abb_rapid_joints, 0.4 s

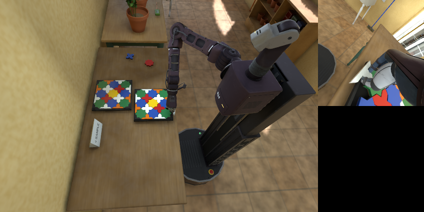R joints 93 57 -146 126 50 -11 3, 300 -136 53, 0 0 -100, 13 99 0, 8, tips 17 25 104, 13 53 105, 6 37 53, -8 34 48, -18 34 43. Torso joints 741. Base. Camera 522 396 979, -13 -52 -85, -99 14 6
MoveAbsJ [93.2,56.5,-146.3,125.8,50.1,-10.7,3.4], vmax, fine, tool0;
g_MoveTo 8.0;
Set_thumb [17.1,24.7,104.0];
Set_index [12.7,53.2,104.9];
Set_middle [5.7,37.3,52.8];
Set_ring [-8.0,34.1,48.0];
Set_little [-18.0,34.2,43.1];
Set_torso [741.2];
Set_base [0.0,0.0,0.0];

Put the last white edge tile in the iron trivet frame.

MoveAbsJ [92.4,61.4,-145.9,122.9,84.6,-11.3,-37.2], vmax, fine, tool0;
g_MoveTo 0.0;
Set_thumb [15.8,39.2,99.4];
Set_index [15.7,38.9,99.9];
Set_middle [5.7,36.9,53.3];
Set_ring [-8.5,35.4,46.7];
Set_little [-17.7,34.4,42.9];
Set_torso [738.8];
Set_base [0.1,-0.2,0.0];
